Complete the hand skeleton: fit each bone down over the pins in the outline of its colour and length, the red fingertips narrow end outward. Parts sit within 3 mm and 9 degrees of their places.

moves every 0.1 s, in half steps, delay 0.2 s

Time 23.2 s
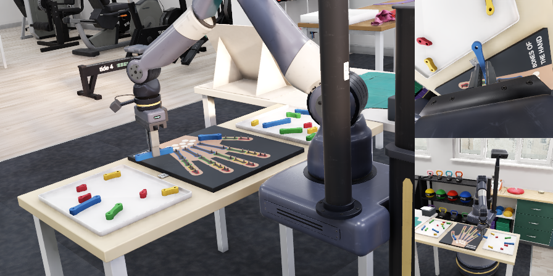C518 R456626620500600499469501595011e511513588

R581498576502570500500
R582498577500568498500
R581504574500568498500
R577508572500566500500
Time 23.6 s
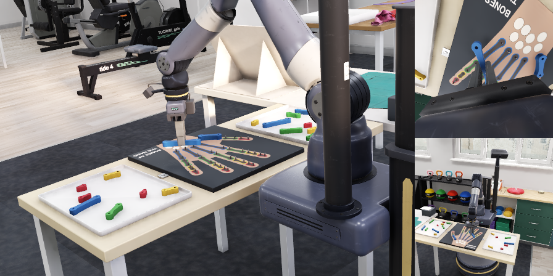C518 R474626636500600500521500598011e520511595

R566512564500558500500
R551516549500544500500
R532516528502526498500
R513510508
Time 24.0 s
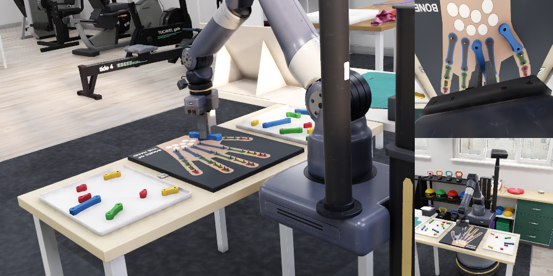C518 R488629650500600499560501580011e526512603

R502504500500502500500
hold
hold
hold
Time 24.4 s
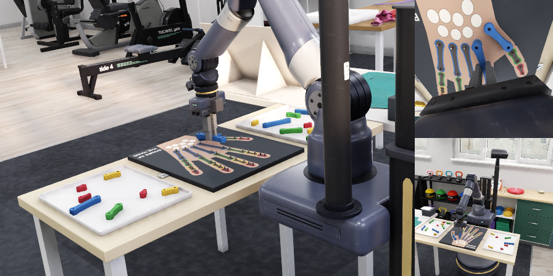C518 R490631651500600500564500577011e526513604

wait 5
R500500498
hold
hold
hold
R502504498
R502510498
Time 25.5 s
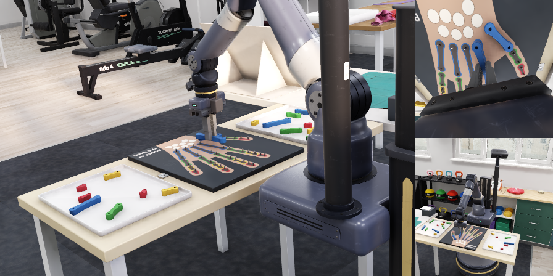C518 R489631651500600500563500577011e526513604

R502514498
R500514498
R500514498
R502512500
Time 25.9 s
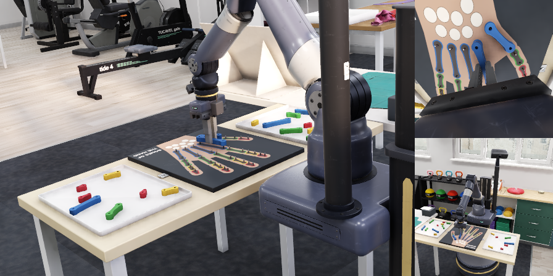C518 R489634650501600499563500577011e525514605

R502508500
hold
hold
R502500498500500500510
R502500498500500500507
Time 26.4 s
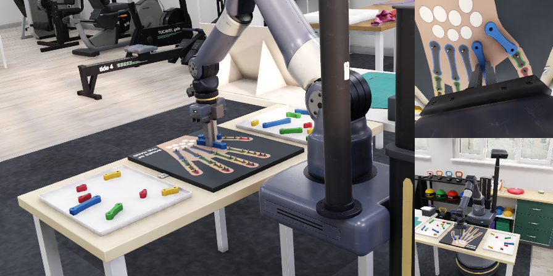C518 R489636651500600500563500577011e524515606

hold
R500498500
hold
hold
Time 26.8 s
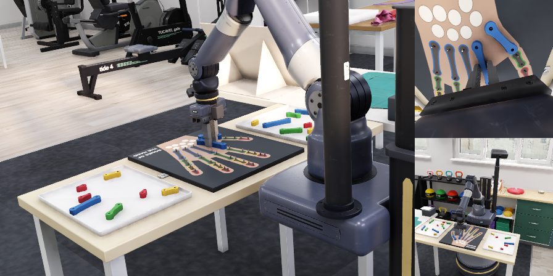C518 R489636650501600500563500577018e524515606

R502498498
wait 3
R502490500
R502478500
R504468501500498500500
R509464506502494500500
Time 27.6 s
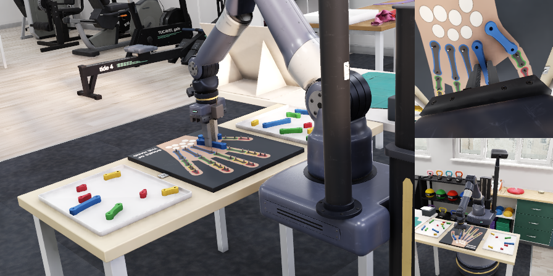C518 R489634650501600500563500577018e525514605

R527470521500486500500
R543476536500476500500
R555486546500470500500
R562494551500466500500
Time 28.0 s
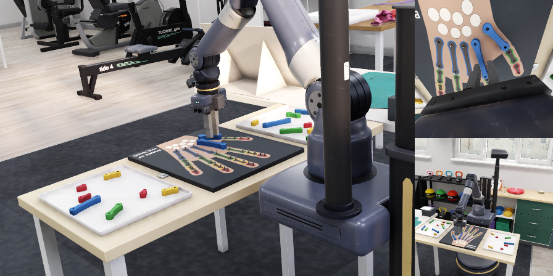C518 R493628653501600500557500582018e529511604

R566498554500464500500
R566500554500462500500
R566500554500462500500
R566498554500464500500
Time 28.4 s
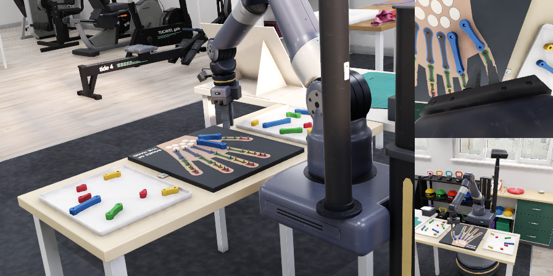C518 R506627664500600500534500594018e536512610

R564498553502464500500
R564500551502462500500
R564500553500462500500
R564500553500464500500
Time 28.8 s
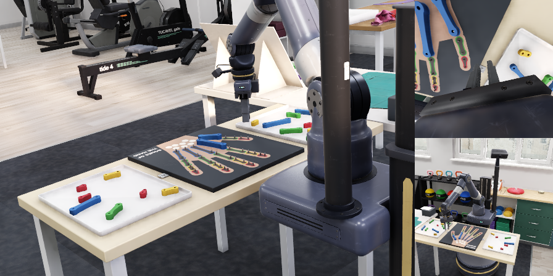C518 R521627676500600500507500600018e543515616

R564504551500464498500
R565510549502464498500
R552520543502470500500
R541524533500476500500
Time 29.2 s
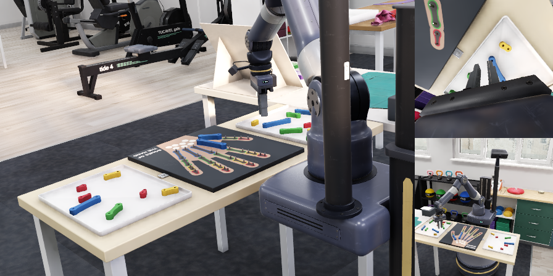C518 R534628687500600499480501598018e549519622

R523522518500486500500
R509514506
R502506500
hold
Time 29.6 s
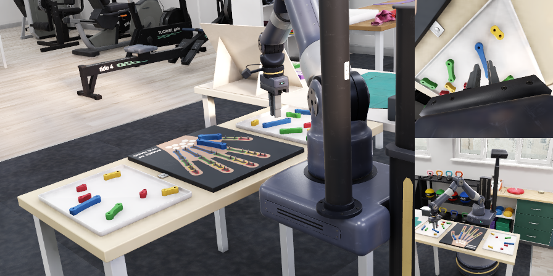C518 R542632693500600499465501594018e551523627

hold
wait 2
R500510498
R500522498
R500526498
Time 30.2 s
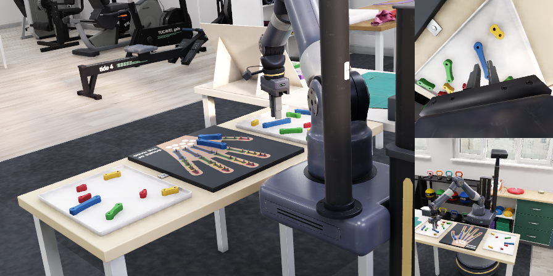C518 R542634693500600499465501594018e551524627

R502522498
R502512498
hold
R500498498
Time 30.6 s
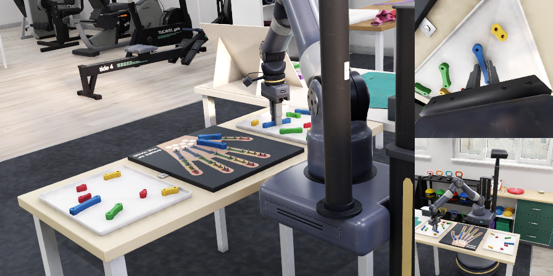C518 R542638693500600499465501594018e551526629

R500498498500500500482
hold
hold
hold
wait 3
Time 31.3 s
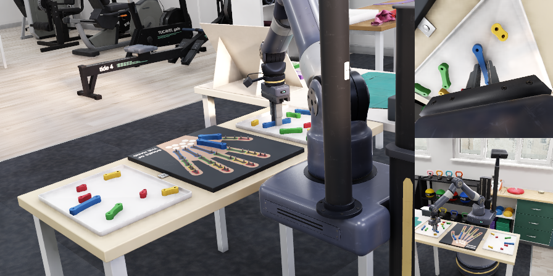C518 R542638693500600499465501594011e551526629

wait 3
R500486498
R500472498
R496460497
R491456492500504500500
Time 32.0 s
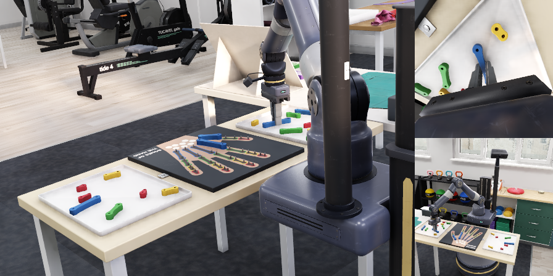C518 R542637693500600499465501594011e551525628

R477458478500516500500
R460466463500526500500
R445480452500532500500
R440494445500534500500
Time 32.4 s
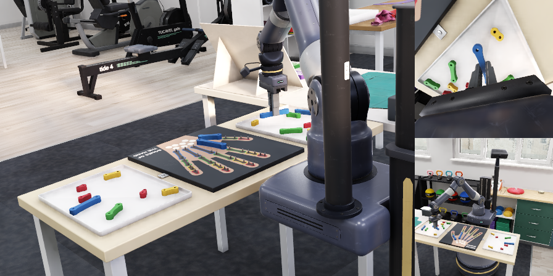C518 R538628690500600499473501596011e549519622

R437498443500538500500
R436498445500538500500
R438498445500538500500
R438500445500538502500
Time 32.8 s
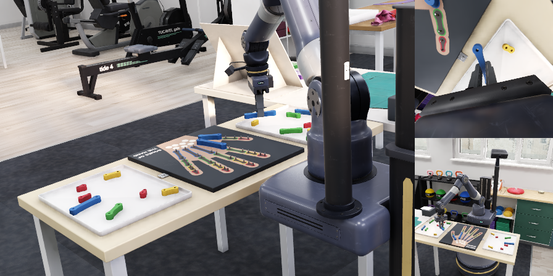C518 R525627679501600500500500600011e543514616

R436498445500538502500
R436498445498538500500
R438498445498538500500
R438500445500538500500
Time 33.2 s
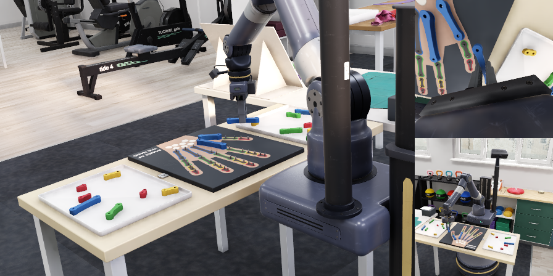C518 R511627668500600500527500596011e536512610

R438500445500536502500
R438500445500538502500
R438502445500538500500
R440506447500536500500
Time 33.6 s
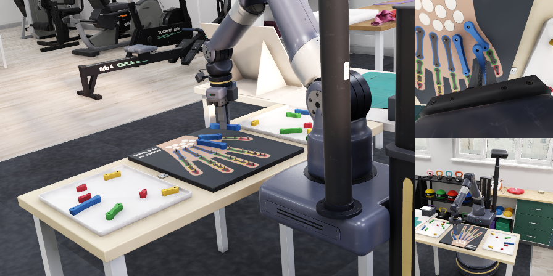C518 R497627656500600500553500585011e530511604

R449514455500532502500
R463518465500524502500
R481516481500514500500
R491510492
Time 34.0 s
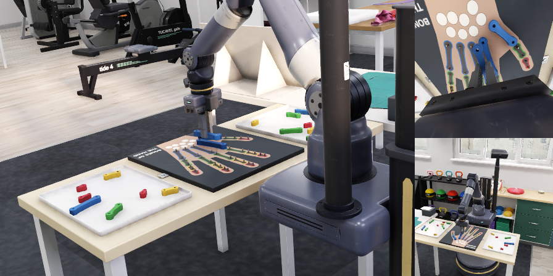C518 R485629646500600500573500569011e524512601

R500504500
hold
hold
hold
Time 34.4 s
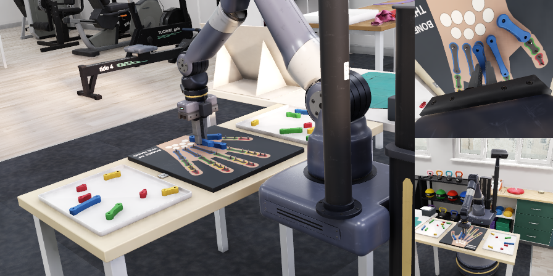C518 R483631645501600500575499566011e522513601

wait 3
R502506498
R500512498
R500514498500502500500
R502512500
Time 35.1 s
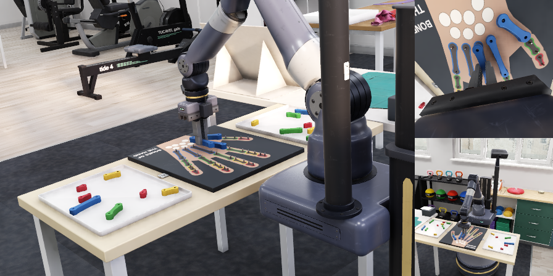C518 R483633644501600500575499566011e522513602

R502512500
R502512500
R502508498
hold
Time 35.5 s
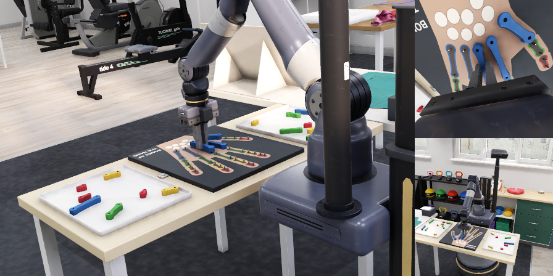C518 R483636645501600500576499565011e521515603

hold
hold
R502500500500500500510
R502500500500500500507
hold
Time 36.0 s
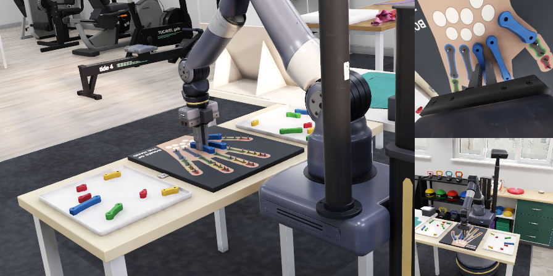C518 R483636644501600500576499565011e521515603

hold
hold
hold
R500488498
R500476498
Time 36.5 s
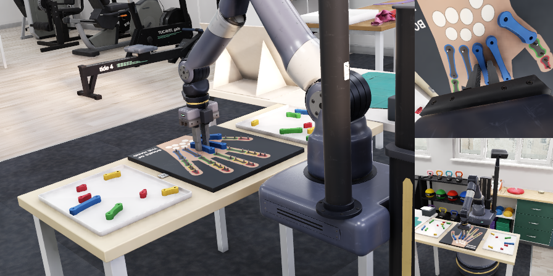C518 R483636645501600500576499565018e521515603

R499468496
R493464491500504500500
R476466472500516500500
R458472450500526500500
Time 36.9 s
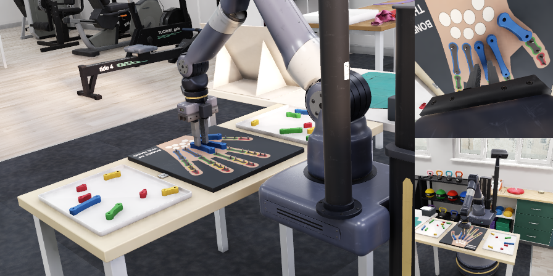C518 R482630644501600500577499564018e522512600

R442484434500532500500
R435494426500536500500
R434498424500538502500
R436500424500538502500
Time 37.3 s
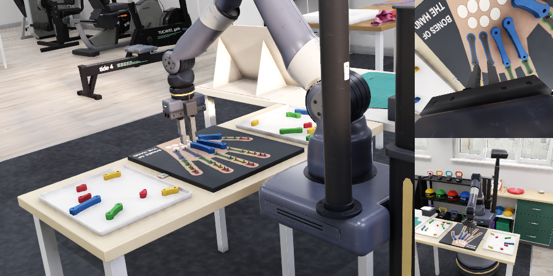C518 R470626631501600501589499545018e518511593

R436500424498538502500
R436500424498538500500
R436498424500540500500
R435498426500538502500
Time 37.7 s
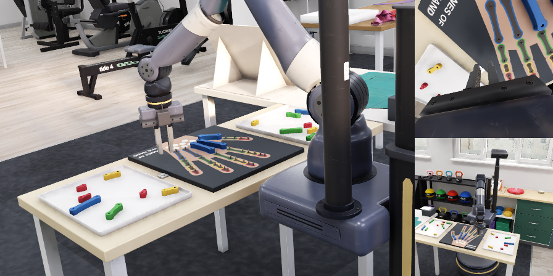C518 R455627615501600500598499518018e511513585

R435498426500538502500
R436498424500538500500
R436500424500538500500
R435500426500538502500
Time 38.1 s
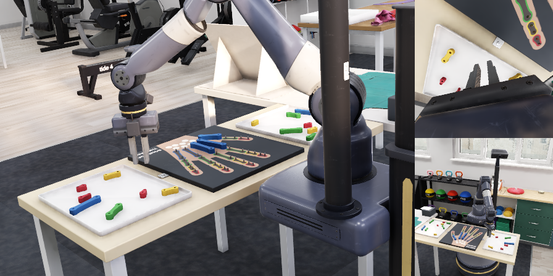C518 R440626599501600501599499489018e503516578

R437498427500540502500
R437498427498540502500
R437504427498538502500
R439512429500536500500
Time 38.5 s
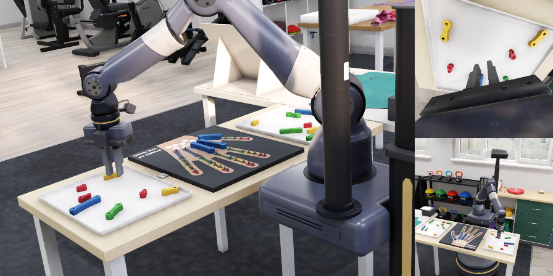C518 R425627583501600500592499460018e495523570

R446520436500532500500
R459522453500524502500
R478520474500514502500
R493514491
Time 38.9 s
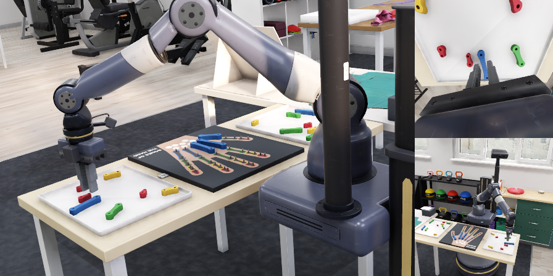C518 R413631570501600500580499440018e487532564

hold
R502500500
hold
hold
hold
